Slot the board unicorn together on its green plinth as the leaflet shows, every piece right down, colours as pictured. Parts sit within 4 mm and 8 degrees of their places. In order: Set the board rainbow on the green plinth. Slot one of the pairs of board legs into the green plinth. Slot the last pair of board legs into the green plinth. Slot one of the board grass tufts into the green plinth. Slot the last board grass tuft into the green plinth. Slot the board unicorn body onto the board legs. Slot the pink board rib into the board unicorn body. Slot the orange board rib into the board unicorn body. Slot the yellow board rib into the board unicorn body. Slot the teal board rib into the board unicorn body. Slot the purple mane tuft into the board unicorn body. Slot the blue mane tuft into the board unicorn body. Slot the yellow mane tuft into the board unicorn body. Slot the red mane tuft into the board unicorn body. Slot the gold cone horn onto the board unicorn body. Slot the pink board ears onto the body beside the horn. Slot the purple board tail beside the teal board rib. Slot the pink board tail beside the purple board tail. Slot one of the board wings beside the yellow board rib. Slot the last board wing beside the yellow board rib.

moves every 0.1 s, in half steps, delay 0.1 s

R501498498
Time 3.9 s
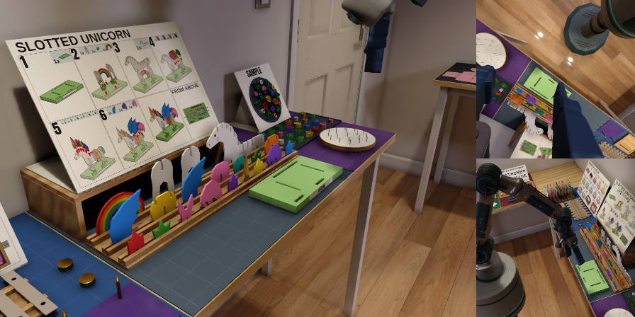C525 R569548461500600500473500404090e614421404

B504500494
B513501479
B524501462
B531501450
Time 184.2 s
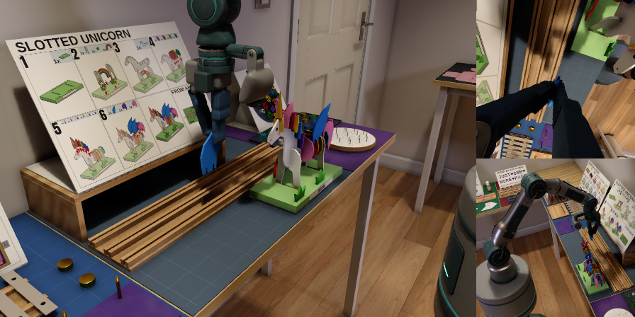C525 R494579447500600499581500441004e563456413

R598480577
R598482577
R598482577
R600482578500502497500
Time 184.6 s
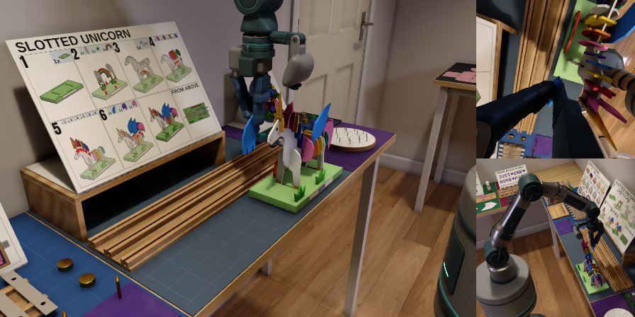C525 R515575464501600499581499441004e575451419

R598480577
R592482571
R582484563
R559494546
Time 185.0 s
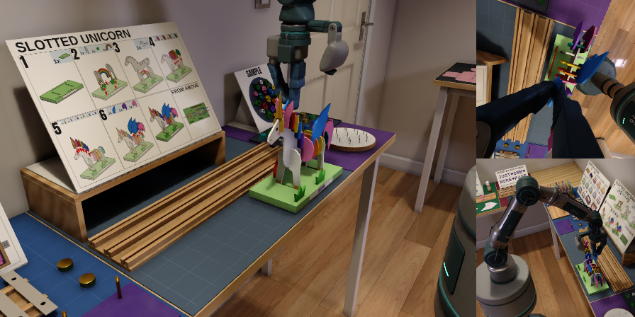C525 R535572480501600498580498441004e585449425

R535502527500500497500
R514504509
hold
hold
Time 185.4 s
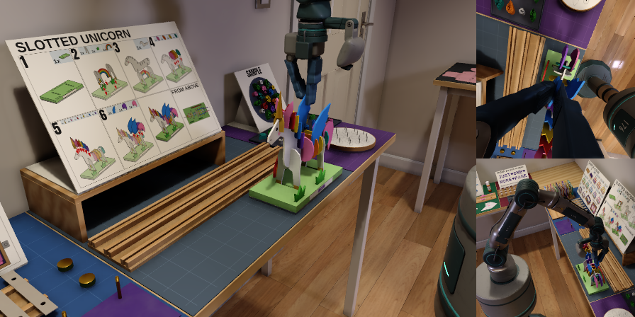C525 R541572485502600498580497441004e586449427

hold
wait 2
R499498496
hold
hold
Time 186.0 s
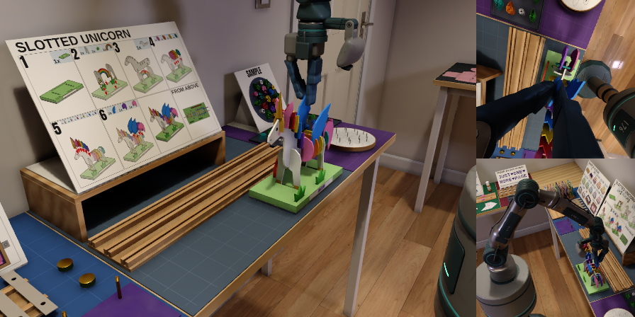C525 R541572485502600498580497441004e586449427

hold
R502496496501500502500
R502500496501502504500
R502516496
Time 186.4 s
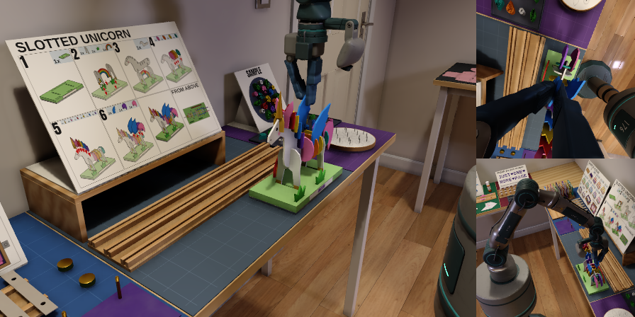C525 R541572485501600499580499440004e587449426

R502534496
R500536497
R500526497502498499500
R500512497
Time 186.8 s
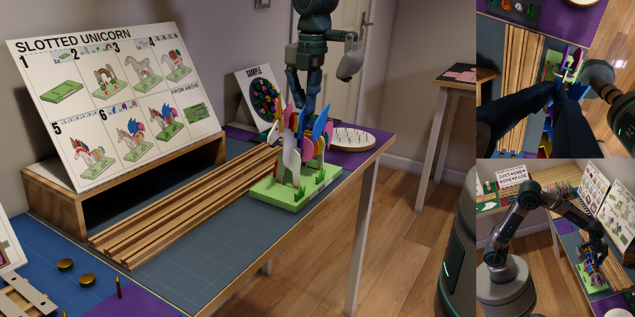C525 R541579485501600499580499440004e584451429

R500502497
R502498499501500502500
hold
hold
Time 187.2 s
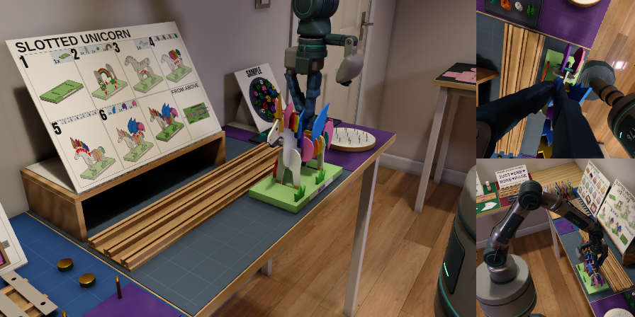C525 R541580485500600499581499441004e584452429

R500496497
hold
R500496497500500500510
R500498497500500500505
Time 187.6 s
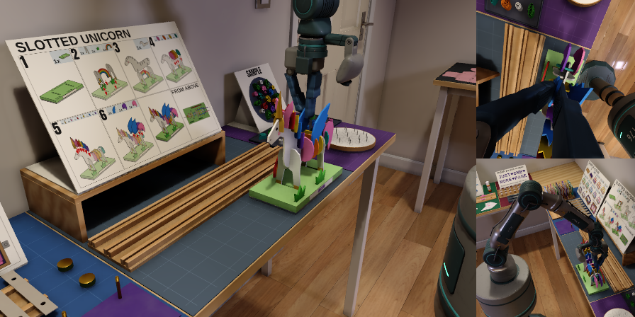C525 R541580485500600499581499441004e584451429

hold
hold
R502488496
R504474495
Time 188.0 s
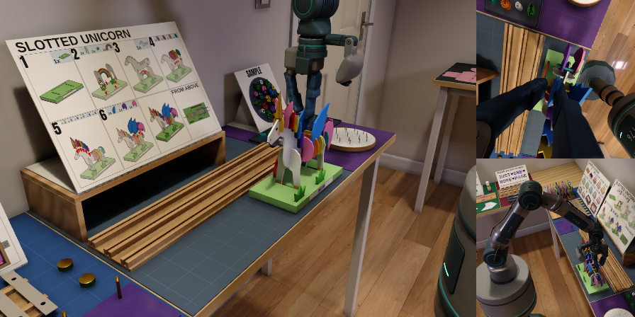C525 R541580485500600499581499441016e584451429

R505456496
R503442498
R500436497
R498438494
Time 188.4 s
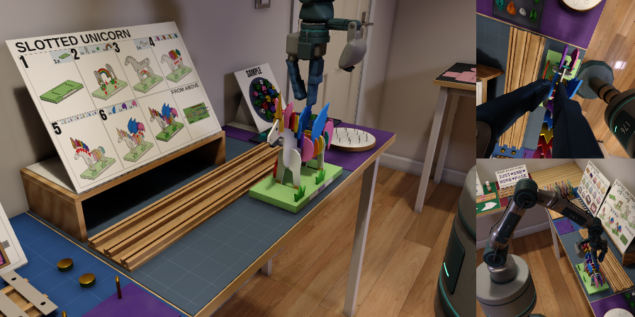C525 R542569485500600500580500441011e588447425

R492436486500500500539
R482428473
R476428465
R478440467
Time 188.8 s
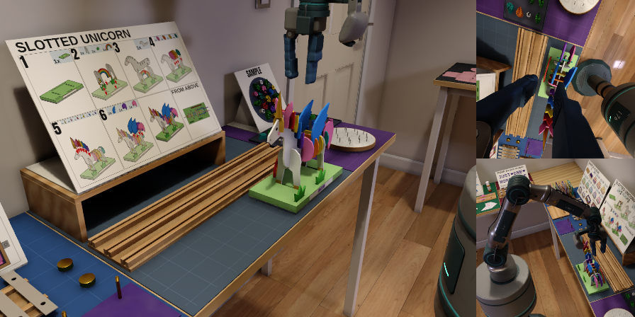C525 R538555480500600500580500441050e591442417

R488464477
R494484489
hold
hold
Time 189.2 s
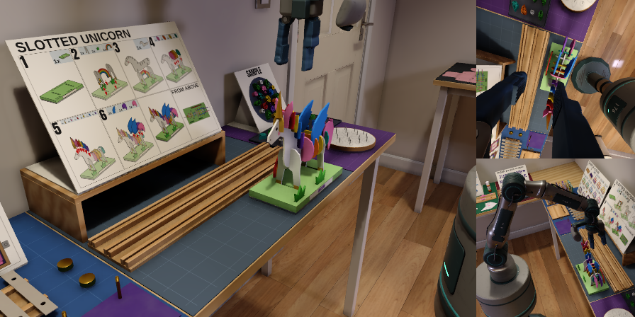C525 R536550478500600500580499441050e592441415

hold
hold
hold
hold
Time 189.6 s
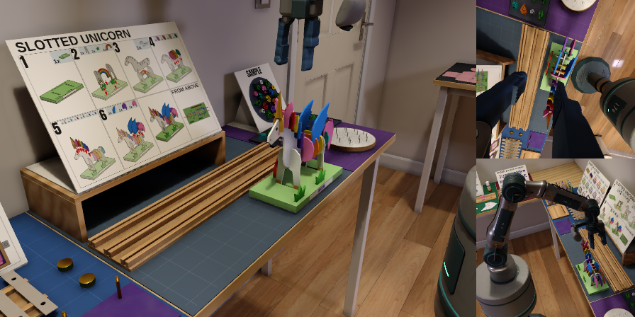C525 R536550478500600499580499441050e592441415

hold
hold
hold
hold
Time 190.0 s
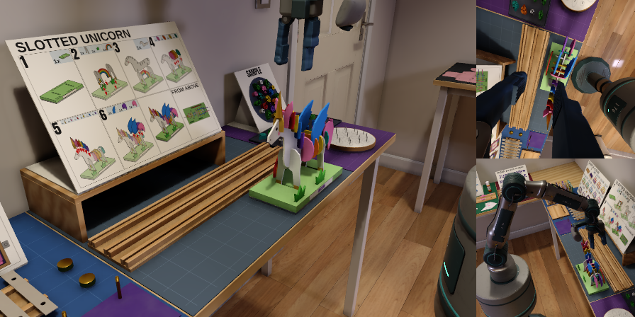C525 R536550478500600499580499441050e592441415

done
